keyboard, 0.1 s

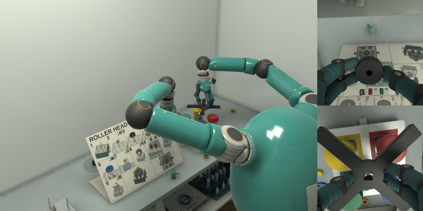R 212 784 1495, 4 100 -2, 60 -4 -80, 43, tips 0 -31 145, 12 30 147, -12 30 146. L 12 758 1187, 0 100 0, -81 0 -58, 29, tips 0 24 145, 12 -23 146, -12 -22 146. Base. Camera 979, -2 46 89, 100 4 0

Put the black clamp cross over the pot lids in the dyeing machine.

R> a8 f1 s3 q2 x15 L> x15
